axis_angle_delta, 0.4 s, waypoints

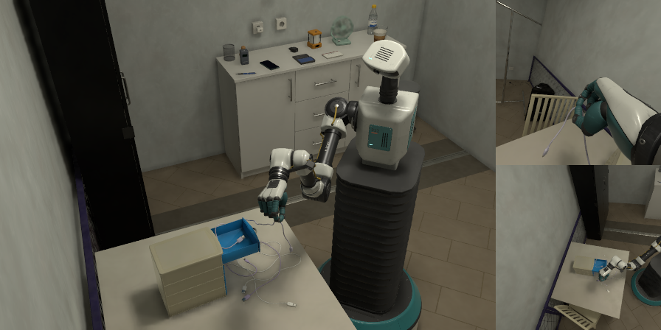R 686 -172 416, 51 30 -81, 85 -7 52, 0, tips 18 41 107, 19 54 108, 6 45 65, -10 42 58, -22 41 53. Camera 1717 260 1415, -73 -37 -57, -42 90 -5

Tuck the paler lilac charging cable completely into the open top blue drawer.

position: 0.4 0.3 -0.1; rotation: 0.38 -0.51 0.78 1.2; thumb: 0.0 0.2 -0.1; index: 0.0 -0.2 -0.1; middle: 0.0 -0.1 0.1; ring: 0.0 0.0 0.0; little: 0.1 0.0 0.1
